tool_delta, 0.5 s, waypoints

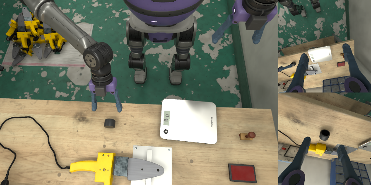R -162 659 209, -3 86 -51, 100 0 -7, 80. L 252 463 350, 0 100 0, 100 0 -6, 100. Camera 761, -6 93 37, 100 6 0

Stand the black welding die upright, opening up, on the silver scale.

R502500525500491500497 L500500500
